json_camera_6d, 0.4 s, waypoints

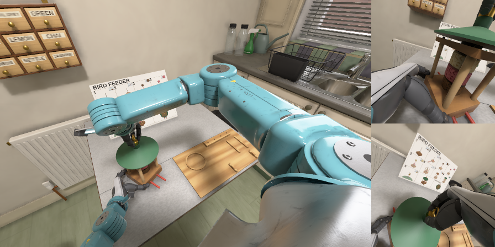R -188 64 547, -1 76 65, 3 -65 76, 14, tips 15 33 124, 21 61 125, 4 63 125. L -208 229 643, 46 -4 89, 84 36 -41, 96, tips 16 15 120, 22 -108 123, 5 -106 126. Base. Head -45 41. Camera 1368, 0 -76 -65
{"right": {"position": [-0.188, 0.064, 0.547], "rotation": [-1.000, -0.021, 0.016, 0.026, -0.654, 0.756], "gripper": 0.014, "thumb": [0.015, 0.033, 0.124], "index": [0.021, 0.061, 0.125], "middle": [0.004, 0.063, 0.125]}, "left": {"position": [-0.208, 0.229, 0.643], "rotation": [0.305, -0.930, -0.203, 0.836, 0.364, -0.410], "gripper": 0.096, "thumb": [0.016, 0.015, 0.120], "index": [0.022, -0.108, 0.123], "middle": [0.005, -0.106, 0.126]}, "base": [0.000, 0.000, 0.000], "head": [-0.782, 0.707]}

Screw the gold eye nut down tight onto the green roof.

{"right": {"position": [-0.188, 0.063, 0.548], "rotation": [-0.943, -0.218, 0.252, 0.333, -0.619, 0.711], "gripper": 0.016, "thumb": [0.014, 0.032, 0.124], "index": [0.021, 0.063, 0.124], "middle": [0.004, 0.065, 0.125]}, "left": {"position": [-0.208, 0.231, 0.644], "rotation": [0.298, -0.934, -0.199, 0.837, 0.355, -0.417], "gripper": 0.092, "thumb": [0.014, 0.010, 0.122], "index": [0.019, -0.098, 0.126], "middle": [0.005, -0.098, 0.127]}, "base": [0.000, 0.000, 0.000], "head": [-0.780, 0.708]}
